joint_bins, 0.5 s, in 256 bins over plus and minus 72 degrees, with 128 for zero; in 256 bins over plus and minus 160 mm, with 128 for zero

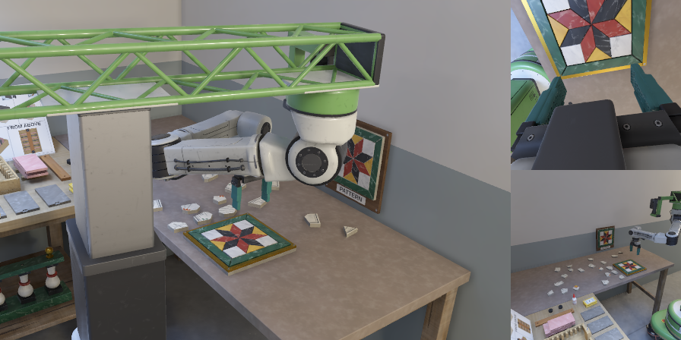R joints -138 78 94 110 -77 -91 -72, 386 400 173, -1 0 -100, 98 18 -1, 94. Torso joints 500. Base. Camera -268 -901 897, 42 82 -40, 90 -44 5

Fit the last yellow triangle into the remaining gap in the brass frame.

done
